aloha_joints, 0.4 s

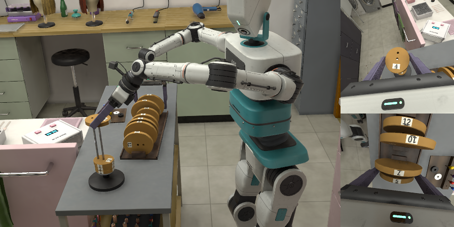R joints 85 77 -95 103 87 -82 -44, 413 -423 52, -1 0 -100, 94 -33 -1, 128. L joints 115 23 -112 80 -95 49 43, 688 67 269, 66 -21 -72, -35 -94 -5, 84. Torso joints 402. Base. Camera 725 1531 994, -18 -88 -45, -97 23 -6
[2.015, 0.395, -1.963, 1.402, -1.663, 0.853, 0.753, 0.66, 1.491, 1.337, -1.653, 1.795, 1.522, -1.425, -0.774, 1.00, 0.402, 0.000, 0.000, 0.000]

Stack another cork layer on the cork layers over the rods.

[2.014, 0.394, -1.963, 1.403, -1.664, 0.853, 0.757, 0.56, 1.486, 1.344, -1.653, 1.802, 1.517, -1.411, -0.774, 0.80, 0.402, 0.000, 0.000, 0.000]
